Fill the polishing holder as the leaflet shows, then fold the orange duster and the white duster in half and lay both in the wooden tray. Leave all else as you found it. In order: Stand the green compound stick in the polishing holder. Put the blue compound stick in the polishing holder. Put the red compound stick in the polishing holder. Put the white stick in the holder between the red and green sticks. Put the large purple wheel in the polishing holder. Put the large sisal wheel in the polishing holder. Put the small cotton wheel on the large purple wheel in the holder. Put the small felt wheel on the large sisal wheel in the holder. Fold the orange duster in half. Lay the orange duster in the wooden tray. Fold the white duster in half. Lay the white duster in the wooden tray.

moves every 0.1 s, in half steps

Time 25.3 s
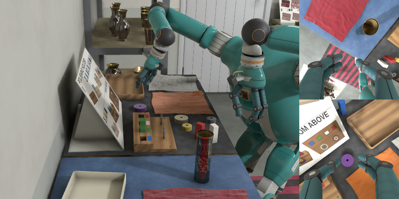C522 R493634624462590520552502585040t500471646i512528647m488528647e511569682 L567608488499600500446500584031t500525645i512476647m488476647e641565491

R478504584483526485500
R472504577483526488500
R463506569483526488500i500501500m500501500
R455506559481526489500
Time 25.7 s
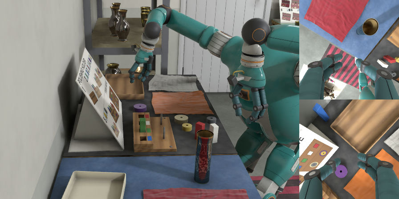C522 R487635640475596514568507573040t500470646i512528647m488528647e517575702 L567608488499600500446500584031t500525645i512476647m488476647e641565491

R446504551480526491500
R440504543478526492500
R432506534479528494500
R426506526481528495500
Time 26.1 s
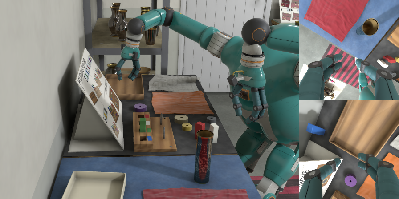C522 R473636648483598503582513555041t500470646i512529647m488529647e522579710 L567608488499600500446500584031t500525645i512476647m488476647e641565491

R419504517479526496500
R411504508478526498500
R406506501478528498500e478496469
R403506498477530500500e475494463
